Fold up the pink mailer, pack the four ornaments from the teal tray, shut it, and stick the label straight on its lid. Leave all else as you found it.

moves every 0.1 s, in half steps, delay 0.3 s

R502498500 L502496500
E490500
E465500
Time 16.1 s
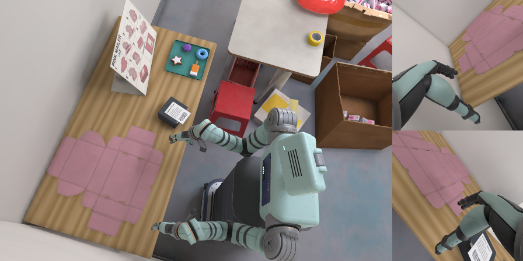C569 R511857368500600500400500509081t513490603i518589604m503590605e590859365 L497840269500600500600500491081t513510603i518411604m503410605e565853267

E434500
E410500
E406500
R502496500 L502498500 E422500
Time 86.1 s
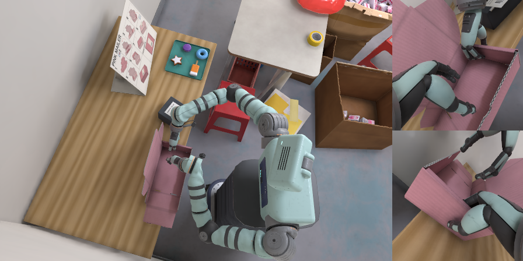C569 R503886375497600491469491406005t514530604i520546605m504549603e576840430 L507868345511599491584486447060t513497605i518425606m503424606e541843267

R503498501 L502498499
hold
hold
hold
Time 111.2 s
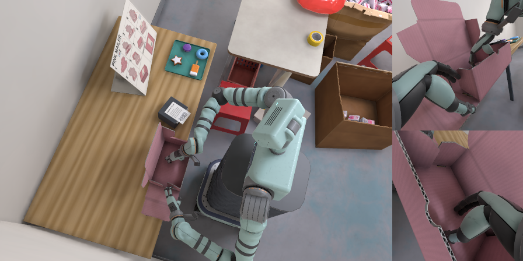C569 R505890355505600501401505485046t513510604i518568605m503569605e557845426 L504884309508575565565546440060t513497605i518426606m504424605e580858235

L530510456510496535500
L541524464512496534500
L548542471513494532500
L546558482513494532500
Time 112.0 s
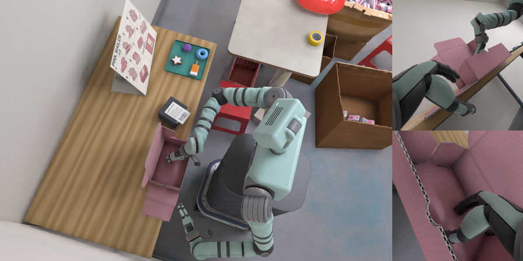C569 R505890355505600501401505485047t513510604i518569606m503570605e557845426 L517896293467554577537583457060t513497605i517424606m504424605e605867256

L461538521505500504500
Ri500505500 L455514520
L454496518
L464472508496504498500
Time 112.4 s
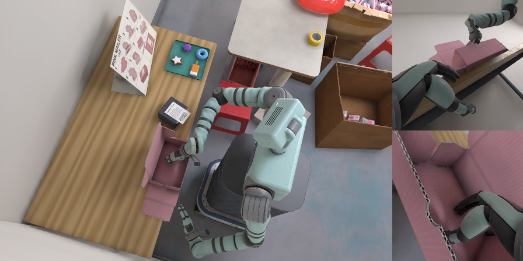C569 R505890354505600501401505485046t513510604i518568606m504569605e557845426 L512910297462544581529589465060t513497605i517424606m504424605e593873263

L476448500493508497500
L486438500489510495500
L490434507485514496500
Ri500506500 L492438516479518495500
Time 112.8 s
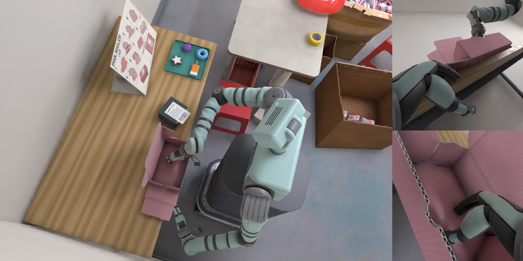C569 R505890354505600501401505485046t513510604i518568605m504569605e557845426 L505904299465547581529588462060t513497605i517424606m504425605e588873262

Rm500500502 L491444521475518493500
L490454527472518495500
L488462528473518497500
L493478517483510497500
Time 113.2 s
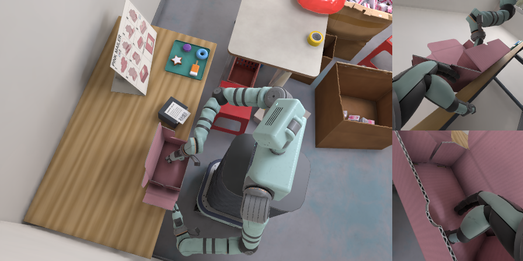C569 R505891354505600501401505485046t513510604i518568605m504569605e557845426 L504892301477560576527579446060t513497605i517426606m504425605e588869252

L497492507
Li501496499
Li501495499
hold
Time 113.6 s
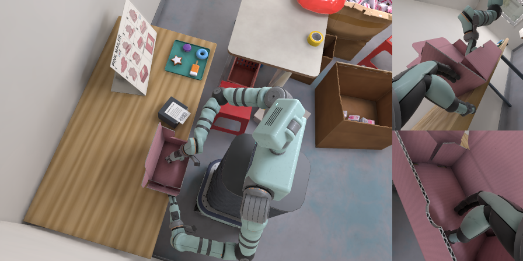C569 R505891354505600501401505485046t513510604i517568605m503569605e557845426 L503887305484570569524571434059t513497605i517427606m504424605e583867246

Ri501507501 L497498502500502500500i501495500e500516527
Li501495500e503530557
L500498503e504534571
Le502532575
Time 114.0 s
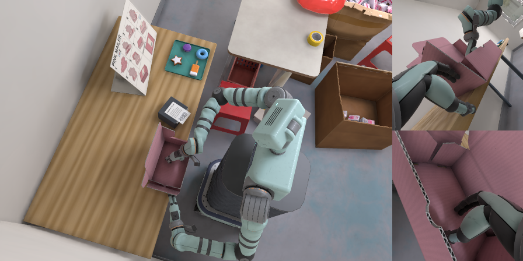C569 R505891354505600501401505485046t513510604i517568605m503569605e557845426 L502887305484570570523571434060t513497605i518426605m504424605e583868249

Le498526570
hold
hold
Li500497499
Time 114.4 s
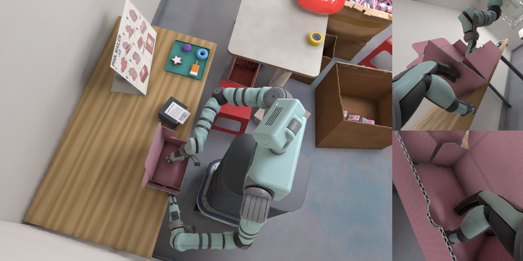C569 R505890354505600501401505485046t513510604i517568605m504569605e557845426 L503887305484570570523571434061t513497605i518424605m504424605e583875264

hold
Ri502507500
L496494505494504499500
L492484516482510498500i500498500
L486470522472514498500e461492476
L482454520473516500500e448488468
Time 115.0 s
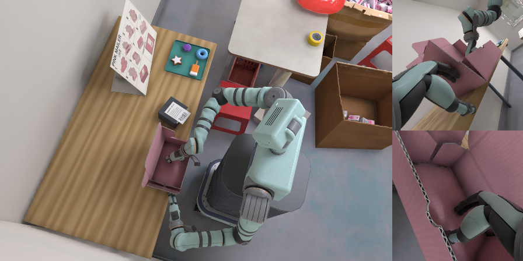C569 R505890354505600501401505485046t513510604i518568605m504569605e557845426 L503887305484570569523571433061t513497605i518424605m504424605e583875264

Ri502508501 L481440518476518500500e438480458
L480436517476518500500e430472457
L481442521476518500500i501495500e423468461
L481456528476520500500
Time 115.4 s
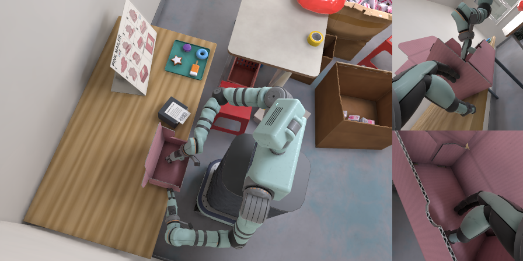C569 R505890354505600501401505485046t513510604i518568605m504569605e557845426 L500880308492583556515556419060t513497605i517425605m504424605e572872257

L480472534473522500500i501493500
Ri502508500m500500501 L481482538473522500500
L480492541473522500500i500492500
Ri502508499 L481500543472524503500
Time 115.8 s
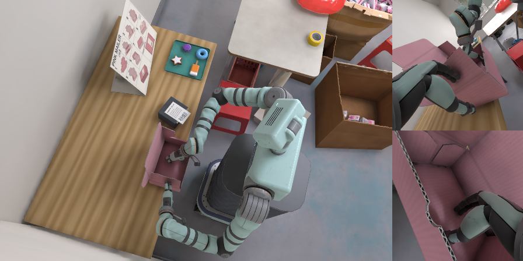C569 R505890354505600501401505485046t513510604i518568606m504569606e557845426 L496869313499592539502539408059t513497605i518427605m504424605e554864250

L483508539473522504500i500494499
Rm499500501 L487514534473520504500
L497518527475516506500e463488527
Ri502509500 L507522517479512505500i499499500
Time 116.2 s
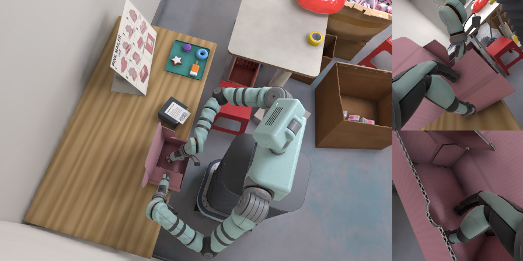C569 R505890354505600501401505485046t513510604i518568605m504569605e557845426 L492868320503598519485519403061t513497605i518422606m504424605e538856253

Ri502509501 L511518509488508504500i499502500
Rm499500502 Li500504500
L503502500498500501500i500504500
Li500503500
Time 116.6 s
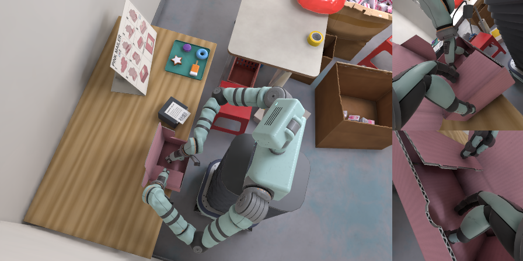C569 R505891354505600501401505485046t513510604i518568605m504569605e557845426 L492872325501600501473501404062t513497605i518419605m503425605e532855256

hold
L500506500499498498500t500497499i500505500m500504500
L503522500497488500500i500506500m500505500
L506538501496482501500t500496500i500506500
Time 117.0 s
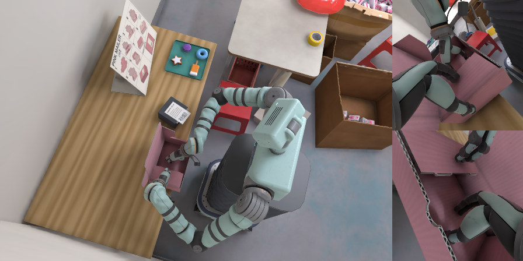C569 R505890354505600501401505485046t513510604i518569605m504569605e557845426 L493873325499600500473500404060t513497605i518424605m503425605e532855257

L504542502494488502500t500494500i500506500m500505500
L501538502491498501500t500494500i500506500m500505500
Rm499499502 L498530501491500501500t500495500i500505500m500500501e506510513
L498522501493500500500t500495500i500500501e505508511
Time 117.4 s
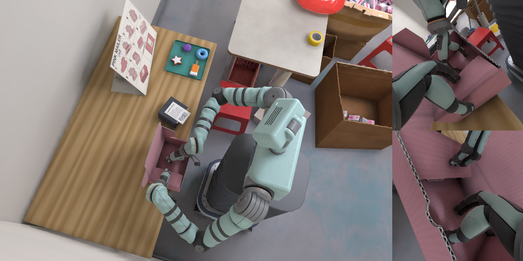C569 R505890354505600501401505485047t513510604i518569605m504569605e557845426 L494879325500600498481498402052t513494604i518430605m503429605e537859257

L499514498494500502500t500496500i500498500e502504506
L499510498494500502500t500494500i500505500m500503500e501502504
Li500507499
L498504501497500500500i500508499m500504499
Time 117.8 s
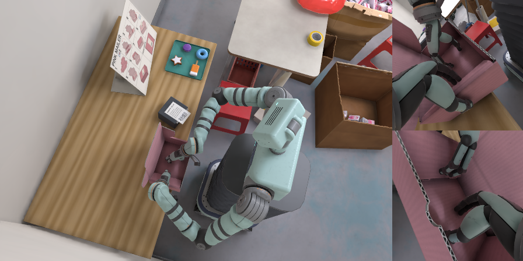C569 R505890354505600501401505485046t513510604i518568605m504569605e557845426 L494885325498600492482492402044t513488604i518432606m503430605e538860259

L499502498t501494499i500507499m500504499
L498500497t501492499i500506499
L497500495t501490499i500507500m500503500
Ri502507500 L498500494t501490499i500507499m500503500
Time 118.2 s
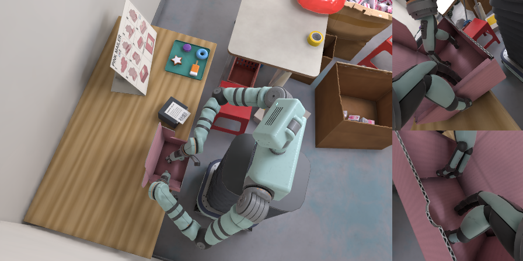C569 R505890354505600501401505485047t513510604i518570605m503569605e557845426 L494886325498599490482490402039t513486604i518436605m503433605e538860260

L498498494t500490499i500508499m500504500
L498498494t500489498i500510498m500505499
Ri502506500 Lt501489497i499510498m500505499
L498500497t501488497i499510498m500505499
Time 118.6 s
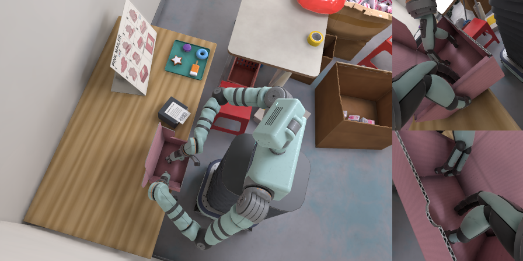C569 R505890354505600501401505485047t513510604i518570605m503569605e557845426 L494886324498599490482490402031t513481604i518440605m503437605e538860259

Lt501487497i499509498m500504500
L499498498t501487497i500510498m500504500
Lt501485496i500512497m500504499
Lt502484495i500514496m500506498
